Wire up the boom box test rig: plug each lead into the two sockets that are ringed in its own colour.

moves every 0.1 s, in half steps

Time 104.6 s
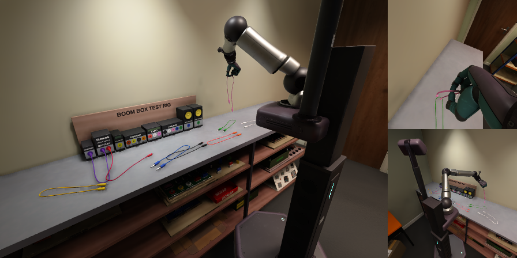C523 R565538585480594528581500559000t518536606i520549607m506545563r490543556l478541551e546474465

B500450500
B500455500
B500460500
B501466500
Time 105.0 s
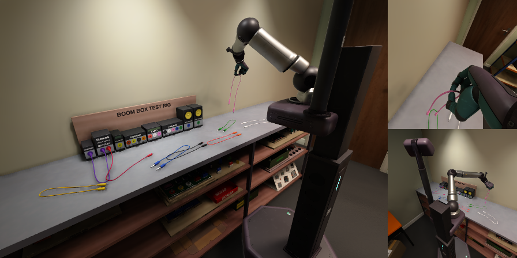C523 R581538597480594528581500558000t518536606i520549607m506545563r490543556l478541551e562474477

B501471500
B500476500
B500481500
B500487500
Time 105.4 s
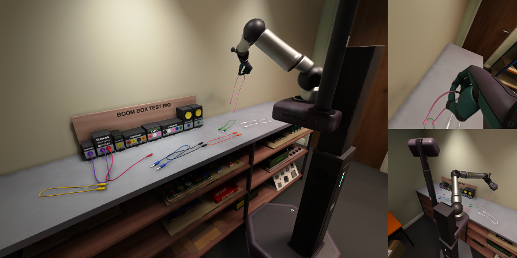C523 R589538603480594528581500558000t518536606i520549607m506545563r490543556l478541551e570474483

B500493500
hold
hold
hold
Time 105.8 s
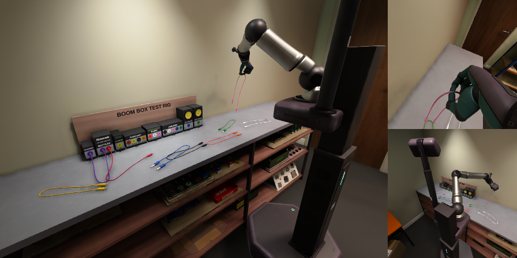C523 R590538604480594528581500558000t518536606i520549607m506545563r490543556l478541551e572474484

hold
hold
R508516502
R514536504
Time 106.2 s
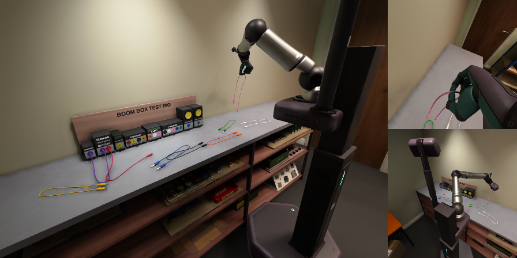C523 R590538604480594528581500558000t518536606i520549607m506545563r490543556l478541551e571475484

R523566508
R532586513
R544596522
R556594532
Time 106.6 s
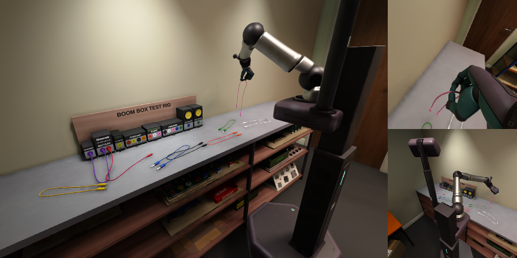C523 R594551606480594528581500559000t518536606i520549607m506545563r490543556l478541551e571478489

R570588542
R578580550
R582576555
R582576555
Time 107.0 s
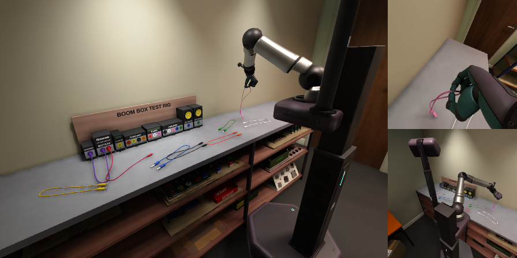C523 R606566614480594528581500559000t518536606i520549607m506545563r490543556l478541551e575482503

R581580553
R577584552
R574586549
R572588548
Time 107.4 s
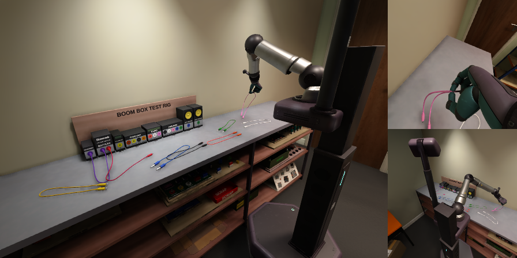C523 R619580623480594528581500559000t518536606i520549607m506545563r490543556l478541551e582488518

R570590546
R569592545
R567590545
R565588542
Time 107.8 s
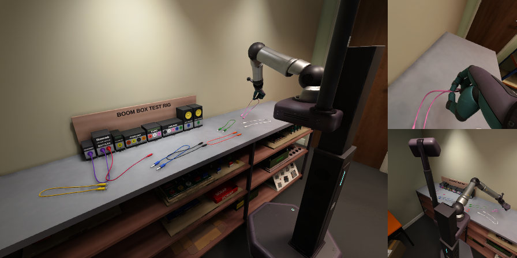C523 R630595631480594527581500559000t518536606i520549607m506545563r490543556l478541551e592497531

R565584542
R563582542
R561576541
R560572539
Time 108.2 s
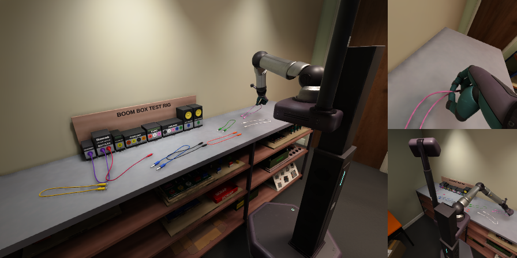C523 R641610639480594528581500559000t518536606i520549607m506545563r490543556l478541551e601509541

R560566539
R558564538
R558560538
R557556536
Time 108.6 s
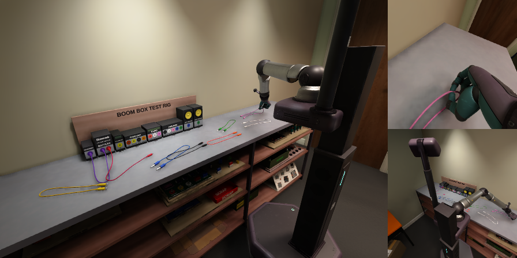C523 R651621646480594527581500558000t518536606i520549607m506545563r490543556l478541551e611522547

R547546531
R535534522
R522518512
hold
